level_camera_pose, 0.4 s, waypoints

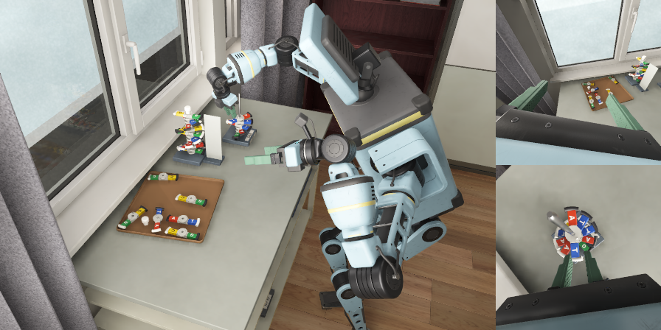R -69 988 1658, 25 94 25, 69 0 -72, 24. L 33 666 910, -88 33 34, 45 34 83, 110. Base. Camera 1140, 0 61 79, 100 0 0
R483747665525594525569500428024 L508666477412533534545534583110 B500500500

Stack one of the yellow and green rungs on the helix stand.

R499745645514592537594500465024
